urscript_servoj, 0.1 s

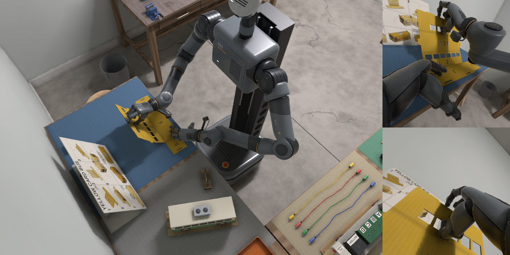R joints 10 27 -35 93 -85 -36 111, 640 -104 174, 89 4 -46, 46 1 89, 22, tips 17 20 108, 26 72 110, 6 45 63, -14 43 56. L joints 19 58 -69 119 16 -10 86, 402 -8 39, -23 -75 -62, -95 32 -3, 96, tips 17 13 122, 29 -106 123, 6 -107 125, -18 -107 121. Torso joints 698. Base. Camera 815 711 1430, -28 -43 -86, -82 57 -2
servoj([0.1757, 0.4628, -0.6034, 1.6274, -1.4851, -0.6219, 1.9414]) # right
rq_move(197) # right
set_thumb([0.017, 0.020, 0.108]) # right
set_index([0.026, 0.072, 0.110]) # right
set_middle([0.006, 0.045, 0.063]) # right
set_ring([-0.014, 0.043, 0.056]) # right
servoj([0.3247, 1.0123, -1.2038, 2.0743, 0.2837, -0.1759, 1.5080]) # left
rq_move(0) # left
set_thumb([0.017, 0.013, 0.122]) # left
set_index([0.029, -0.106, 0.123]) # left
set_middle([0.006, -0.107, 0.125]) # left
set_ring([-0.018, -0.107, 0.121]) # left
set_torso([0.698])
set_base([0.000, 0.000, 0.0000])

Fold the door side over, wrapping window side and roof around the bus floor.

servoj([0.1414, 0.5460, -0.6520, 1.6713, -1.7080, -0.7464, 2.1635]) # right
rq_move(236) # right
set_thumb([0.018, 0.031, 0.104]) # right
set_index([0.025, 0.059, 0.104]) # right
set_ring([-0.013, 0.042, 0.056]) # right
servoj([0.3555, 1.0161, -1.2327, 2.0620, 0.3178, -0.1797, 1.5186]) # left
set_index([0.029, -0.106, 0.124]) # left
set_ring([-0.018, -0.110, 0.120]) # left
set_torso([0.697])
set_base([0.000, 0.000, 0.0001])
